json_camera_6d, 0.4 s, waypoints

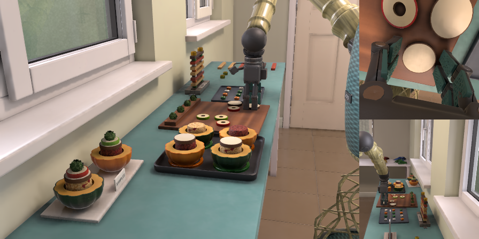R 269 -61 1405, 3 95 32, 34 -31 89, 66. Camera 431, -4 -95 -32
{"arm": {"position": [0.269, -0.061, 1.405], "rotation": [-0.940, -0.080, 0.331, 0.339, -0.314, 0.887], "gripper": 0.066}}

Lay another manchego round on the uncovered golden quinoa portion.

{"arm": {"position": [0.269, -0.062, 1.405], "rotation": [-0.940, -0.080, 0.331, 0.339, -0.313, 0.887], "gripper": 0.054}}
